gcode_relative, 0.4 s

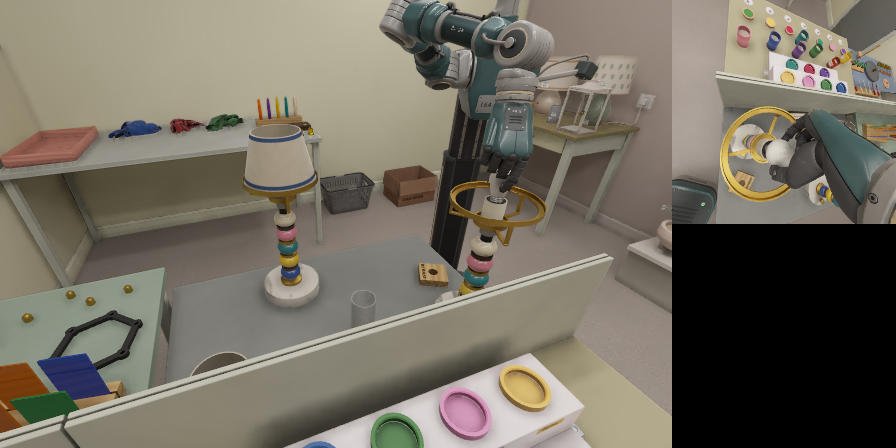R 631 -134 403, -35 5 -93, 92 -14 -36, 24, tips 15 19 124, 15 72 125, 7 45 63, -10 43 55, -22 42 51. Base. Camera 1248 -399 659, -85 -8 -52, -9 100 -1

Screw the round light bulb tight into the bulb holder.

G91 G1 X-1.0 Y-3.0 Z-0.4 A0.0 B0.0 C-47.7 S9.6
